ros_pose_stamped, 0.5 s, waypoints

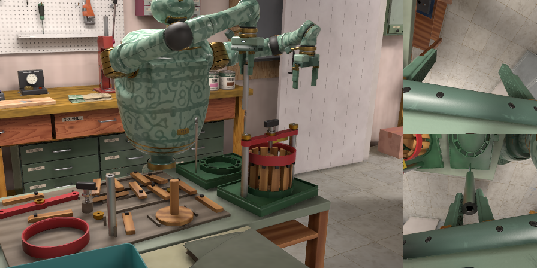R 394 104 376, 1 -1 -100, -99 -17 -1, 22. L 407 434 301, 0 0 -100, 0 100 0, 110. Base. Camera 1511 -1031 570, -74 62 -26, 64 77 1
right_pose: {position: {x: 0.3935, y: 0.1044, z: 0.3755}, orientation: {x: -0.764, y: 0.645, z: -0.008, w: 0.000}}
right_gripper: {position: 0.0217}
left_pose: {position: {x: 0.4066, y: 0.4337, z: 0.3013}, orientation: {x: 0.000, y: -1.000, z: 0.001, w: 0.002}}
left_gripper: {position: 0.1100}
base: {forward: 0.0000, left: 0.0000, turn_left: 0.000}

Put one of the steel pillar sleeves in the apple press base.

right_pose: {position: {x: 0.3936, y: 0.1046, z: 0.3653}, orientation: {x: -0.764, y: 0.645, z: -0.008, w: 0.000}}
right_gripper: {position: 0.0000}
left_pose: {position: {x: 0.4065, y: 0.4337, z: 0.3014}, orientation: {x: 0.000, y: -1.000, z: 0.001, w: 0.002}}
base: {forward: 0.0000, left: -0.0001, turn_left: 0.000}
